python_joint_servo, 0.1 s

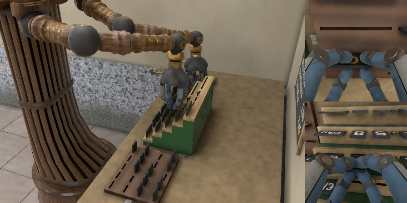R joints 38 96 -103 97 89 -83 20, 716 -209 163, 1 -15 -99, 78 62 -9, 7, tips 0 -13 177, 13 -1 177, -1 14 177, -14 1 177. L joints -45 85 105 89 -82 -72 -96, 756 207 60, 7 0 -100, -64 77 -5, 27, tips 0 24 178, 23 0 179, 0 -23 179, -24 0 178. Torso joints 331. Base. Camera 972 -1360 880, -25 82 -51, 96 29 -1
right.servo_j([0.658, 1.682, -1.806, 1.688, 1.561, -1.449, 0.345])
right.gripper.move(0.007)
right.move_thumb(0.000, -0.013, 0.177)
right.move_index(0.013, -0.001, 0.177)
right.move_middle(-0.001, 0.014, 0.177)
right.move_ring(-0.014, 0.001, 0.177)
left.servo_j([-0.784, 1.487, 1.831, 1.557, -1.429, -1.264, -1.683])
left.gripper.move(0.027)
left.move_thumb(0.000, 0.024, 0.178)
left.move_index(0.023, 0.000, 0.179)
left.move_middle(0.000, -0.023, 0.179)
left.move_ring(-0.024, 0.000, 0.178)
torso.move(0.331)
base.move(0.000, 0.000, 0.000)

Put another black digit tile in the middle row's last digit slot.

right.servo_j([0.657, 1.675, -1.810, 1.684, 1.556, -1.446, 0.346])
right.gripper.move(0.000)
right.move_thumb(-0.001, -0.001, 0.170)
right.move_index(0.001, 0.007, 0.170)
right.move_middle(0.005, 0.001, 0.169)
right.move_ring(0.002, -0.009, 0.167)
left.gripper.move(0.028)
left.move_index(0.023, 0.000, 0.178)
left.move_middle(0.000, -0.024, 0.178)
